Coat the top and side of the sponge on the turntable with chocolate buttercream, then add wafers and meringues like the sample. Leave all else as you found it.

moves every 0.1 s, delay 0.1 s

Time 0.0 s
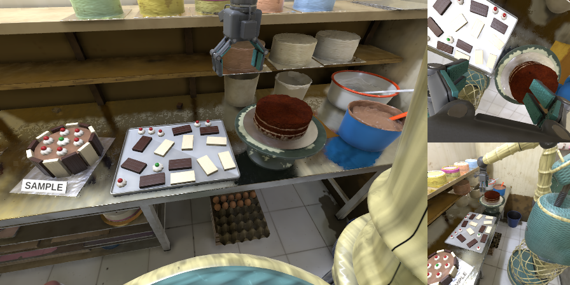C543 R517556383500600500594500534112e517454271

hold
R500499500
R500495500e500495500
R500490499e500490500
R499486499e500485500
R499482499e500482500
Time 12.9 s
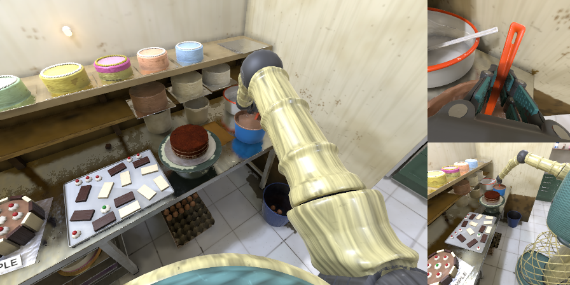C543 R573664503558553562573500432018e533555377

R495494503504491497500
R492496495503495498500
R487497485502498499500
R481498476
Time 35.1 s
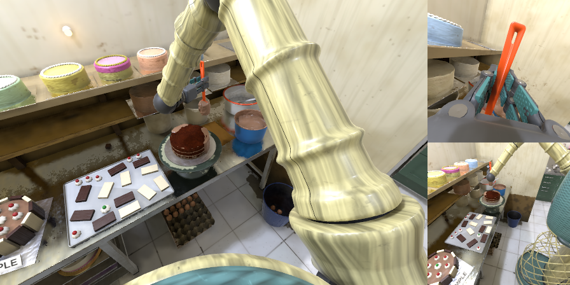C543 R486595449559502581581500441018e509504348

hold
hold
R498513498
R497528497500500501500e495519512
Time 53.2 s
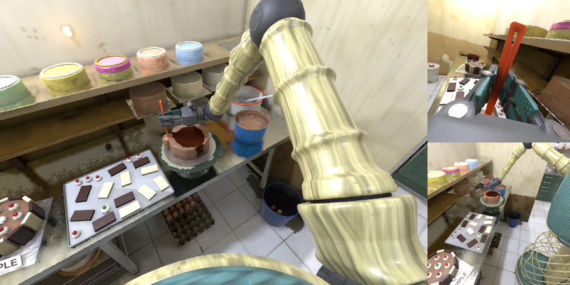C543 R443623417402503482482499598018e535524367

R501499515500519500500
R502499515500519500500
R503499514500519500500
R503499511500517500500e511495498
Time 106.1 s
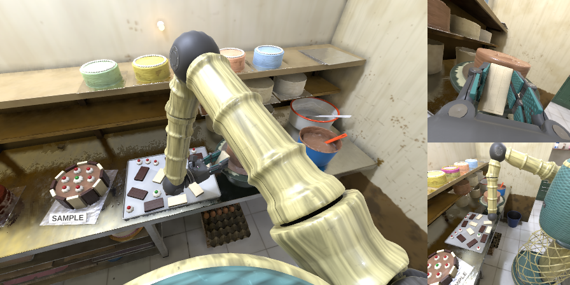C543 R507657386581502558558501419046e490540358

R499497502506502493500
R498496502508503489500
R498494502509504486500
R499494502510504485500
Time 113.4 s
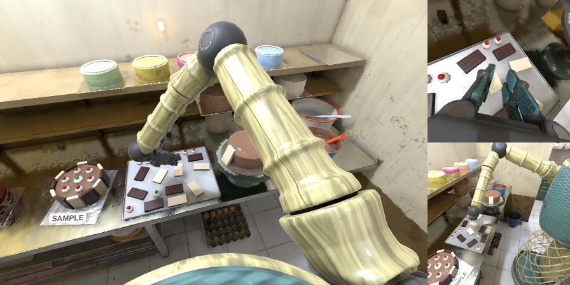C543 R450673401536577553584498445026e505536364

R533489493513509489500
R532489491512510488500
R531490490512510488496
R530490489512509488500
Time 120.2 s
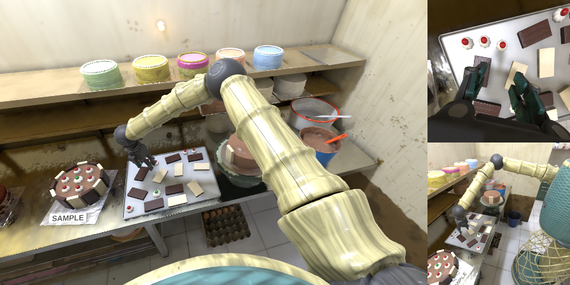C543 R411682400504599515597499476055e509559372

R475519497490494504500
R485512498494496502500
R493507498
R497503499499499501500
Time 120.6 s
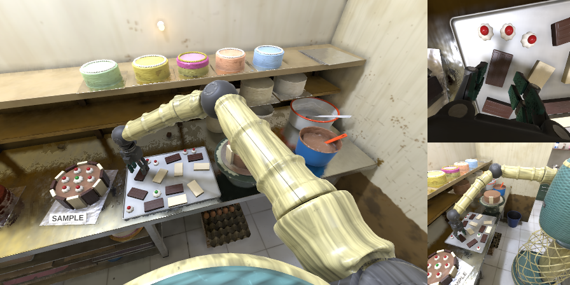C543 R402689399500600503599500483055e505574371

hold
hold
hold
R500507500
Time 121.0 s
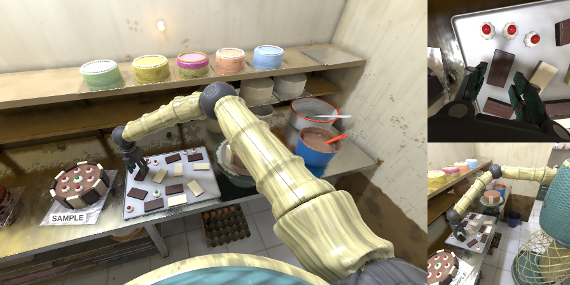C543 R401689399500600502599501484055e504576371

R500515500
R500520500
R500519500
R500515499
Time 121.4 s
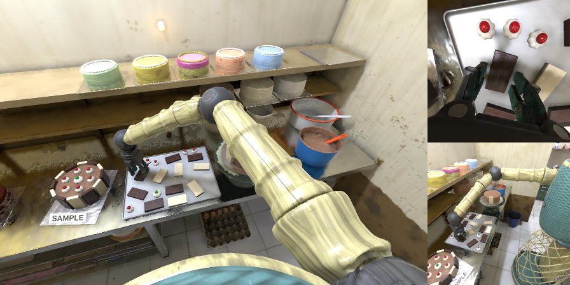C543 R401696399500600502599501484055e503579371

R500508500
R500503500
hold
R500500500500500500486
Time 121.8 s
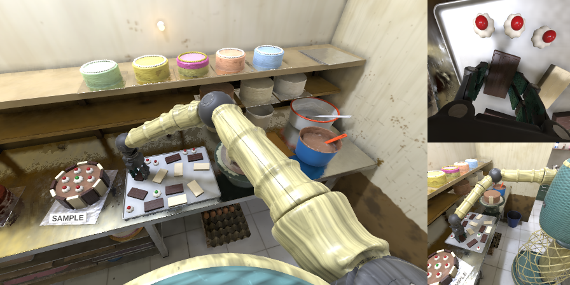C543 R401699399500600502599501484055e503583371

hold
hold
hold
R500499500
R500493499501500500493
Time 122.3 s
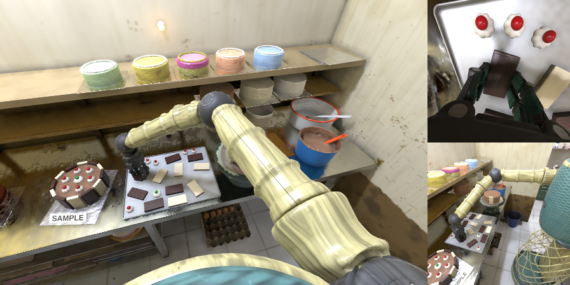C543 R401699399500600502599501484046e503583371

R500484499501500500504
R505470499502500500500
R511460498504501499500e512459503
R523459497508503498500
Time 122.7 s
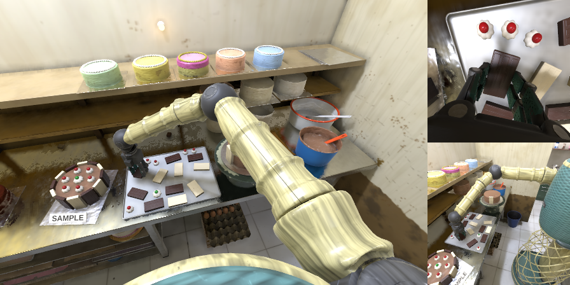C543 R404688398500600506599501483046e506571372

R533463495512505497500
R539468494515505496500
R542472493516505495500
R544475493516506495500
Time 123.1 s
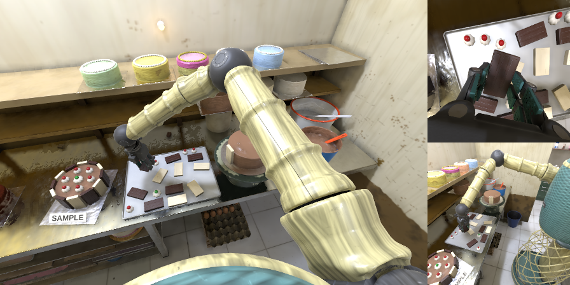C543 R417674396504597525597502478046e511552371

R544477493516506494500
R545480492517506494500
R545483490517505493500
R545484489517505493500
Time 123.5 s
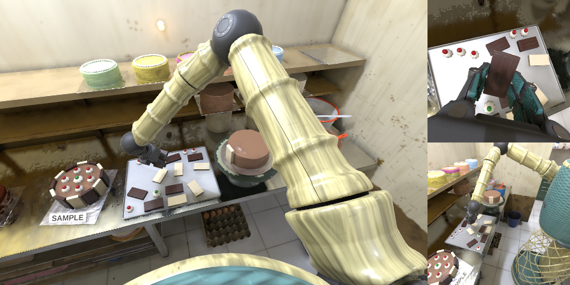C543 R437665393513587547595502470046e514532366

R545486489516505493500
R546488490516505493500e489483488
R547490489517506492500e486488489
R546491488517506492500
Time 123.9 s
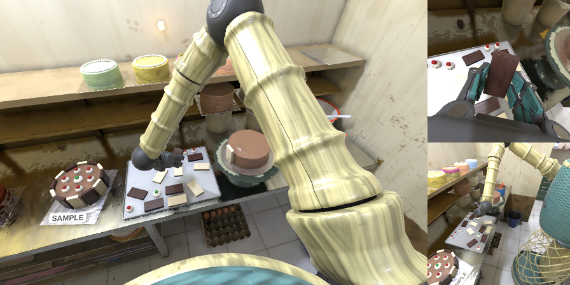C543 R457660389524572565593502464046e511521360

R545492488517505492500
R546493487517505491500
R547495487517505491500
R547496487516505491500
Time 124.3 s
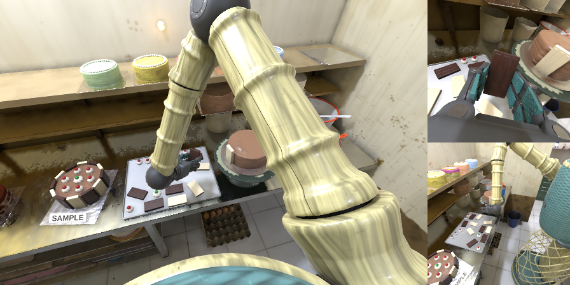C543 R477657383536551579591502458046e503518355

R547497486516505491500
R546498485516505491500
R546499485516505490500e477529502
R547500485516505490500e480535505
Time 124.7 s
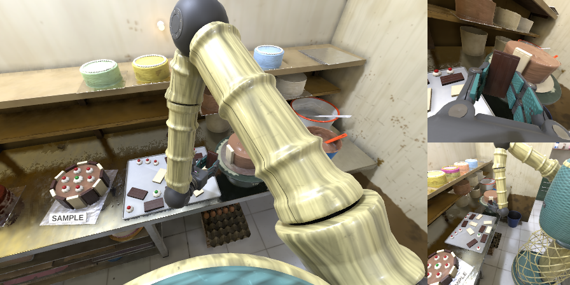C543 R497656378546526585588502452046e493524353

R545500486516504490500
R535501488513503492500
R524501491509503494500
R515500494505502496500
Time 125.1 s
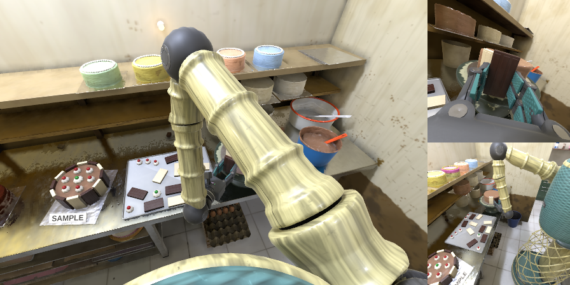C543 R515656372552503585585501448046e486538355

R509501497503501498500
R504500498
R501500499
hold
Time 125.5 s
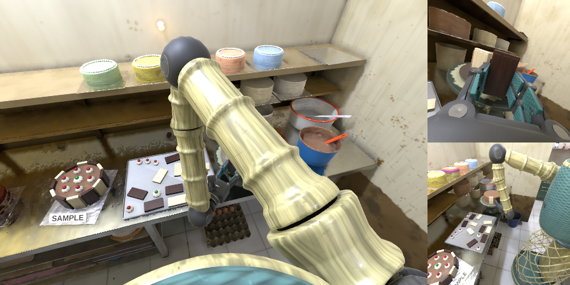C543 R518656371553498585585501447046e485542356

hold
hold
R504502506
R508504512501501499500
R510505515
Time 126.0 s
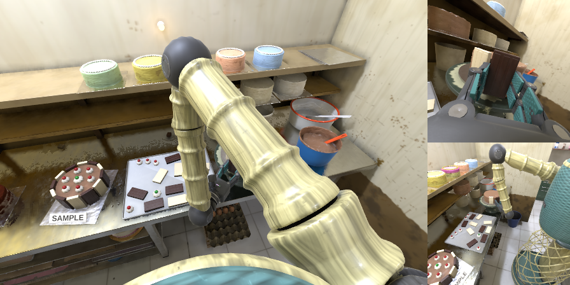C543 R520657373553498584585501447046e485542356

R509505514
R507504510500501500500
R504504505
R501503502500500500500
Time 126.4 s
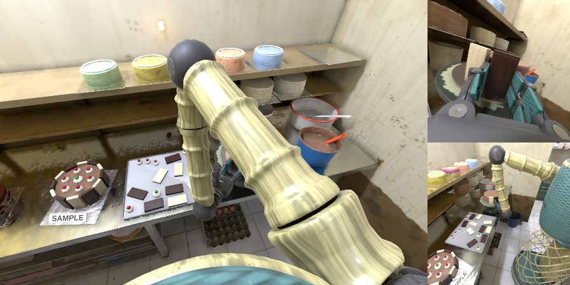C543 R523659378555497584584501445046e487544358

R500501501500500500510
R500500500500500500508
hold
hold
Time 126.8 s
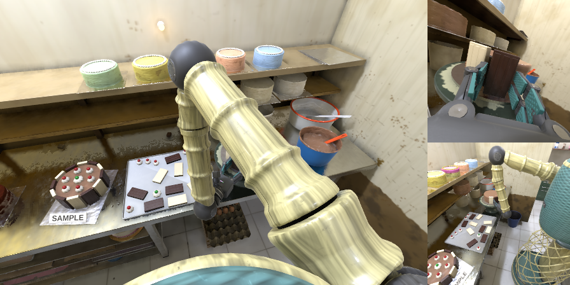C543 R523660379555497584584501445054e488545359

R499500499
R496500494
R493501489499499500500
R493502489498499501500
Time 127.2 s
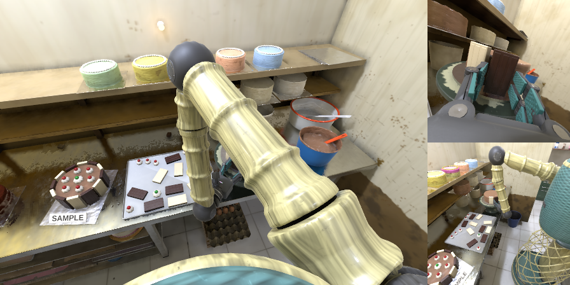C543 R522660377555497584584501445054e487545358

R495502491498499502500
R497501496
R499501499
R500500500500500500462
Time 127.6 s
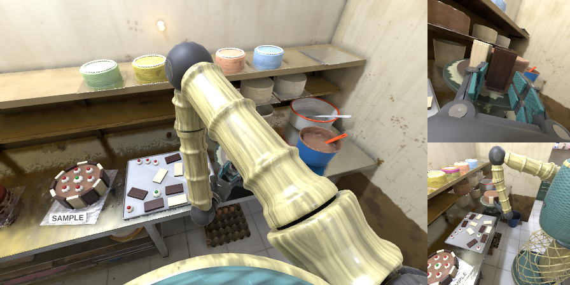C543 R520661374553500585585501447054e486545358

hold
hold
hold
hold
hold
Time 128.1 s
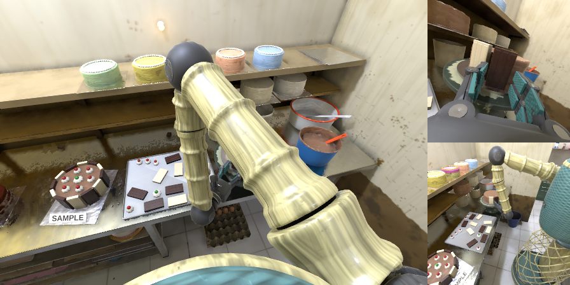C543 R520661374553500585585501447051e486545358

hold
hold
R500500501
R502500504
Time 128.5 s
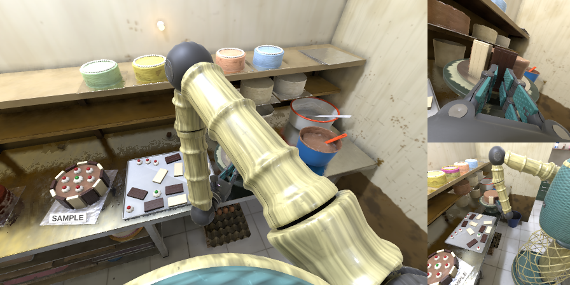C543 R520661374553500585585501447016e486545358

R505500508
R506500509
R506500508
hold
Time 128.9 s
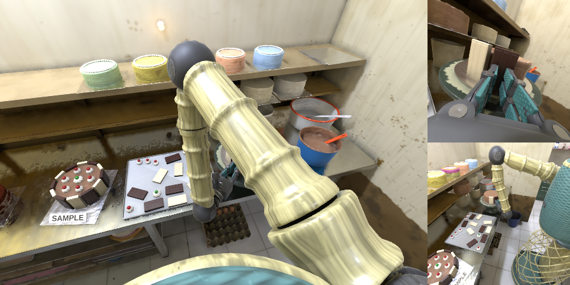C543 R522661378553500584584501447016e487545358

R501499501
hold
hold
R494498491499500500500
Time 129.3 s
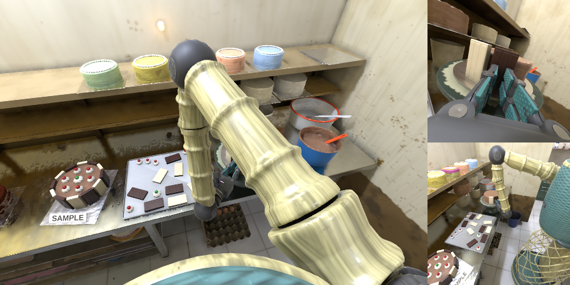C543 R523661378553500585585501447016e488544359

R489496481499500501492
R487495472496501503500
R490496468493502504488
R499498477491502506500
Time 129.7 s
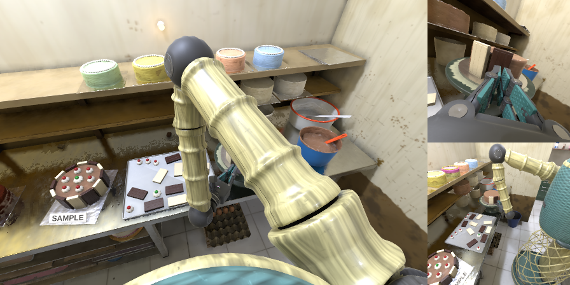C543 R519659369554506584584501446003e487542357

R508499490490502507500
R514499503490502507500
R515501510492502505500
R511506509495502503500
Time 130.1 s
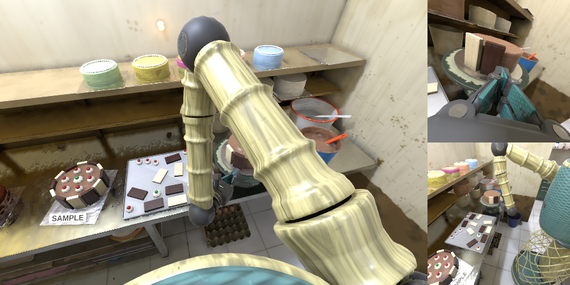C543 R522659366555523581583501444000e495534358

R506511506498501502500
R503511504499500501500
R500509502e503509505
R493505503500503500500
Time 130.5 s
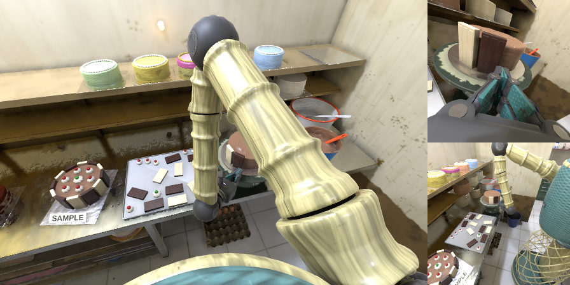C543 R525663369555526579582501443000e500534361

R486503507499506500500
R478503513499509500500
R473503517499512501500
R473503521500513501500
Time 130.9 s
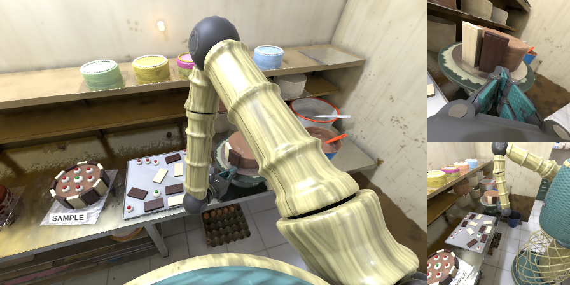C543 R516663374566526571573501432000e501534362

R475503523500512501500
R478503525499512501500
R480503528499512501500
R483503529499512501500
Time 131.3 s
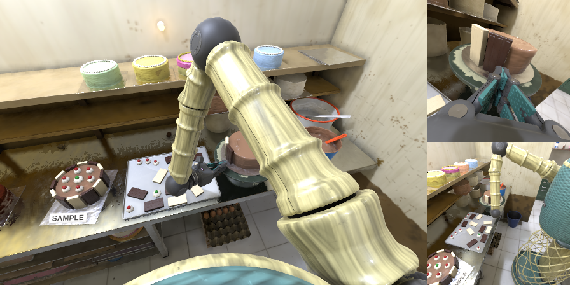C543 R507663383577526558560501420000e501535362

R486503530500512501500
R490503526500510501500
R493503521500507501500
R496503511500504501500
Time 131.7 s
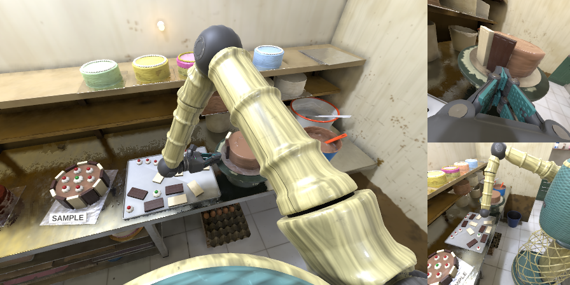C543 R502663396586526543545501411000e503539365

R498503503499501501500
R499503500
hold
R498502500
